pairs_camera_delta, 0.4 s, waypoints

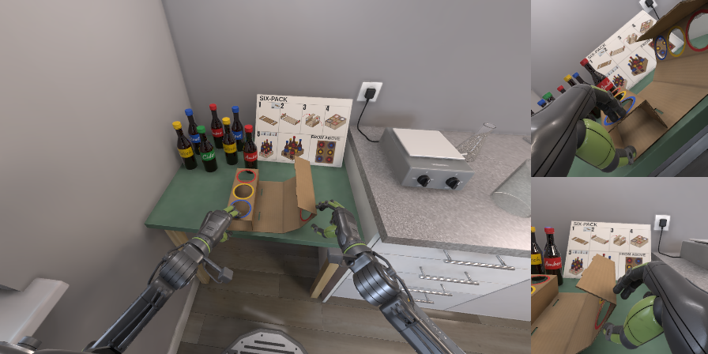R 158 120 586, -46 4 89, 37 -90 23, 44, tips 15 17 124, 24 76 125, 6 76 125, -10 40 66, -22 39 60. L -107 155 638, 21 21 96, -31 94 -14, 44, tips 15 -17 124, 24 -76 125, 6 -76 125, -10 -40 66, -21 -39 60. Base. Head 6 45. Camera 626, 0 -71 -70

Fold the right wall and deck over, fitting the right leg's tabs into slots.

R: position x=-10 y=+4 z=+5 rotation rx=-0.1 ry=+0.2 rz=-0.2 thumb thumb_x=+0 thumb_y=-1 thumb_z=+0 index index_x=+0 index_y=+0 index_z=+0 middle middle_x=+0 middle_y=+0 middle_z=+0 ring ring_x=+0 ring_y=+0 ring_z=+1 little little_x=+0 little_y=+0 little_z=+0 | L: position x=-1 y=+8 z=+7 rotation rx=-1.9 ry=-0.5 rz=-0.1 grip=-15 thumb thumb_x=-1 thumb_y=-1 thumb_z=+1 index index_x=-1 index_y=+6 index_z=-1 middle middle_x=-1 middle_y=+2 middle_z=+0 little little_x=+0 little_y=+0 little_z=+0 | base forward=+1 left=+0 turn_left=+0.0
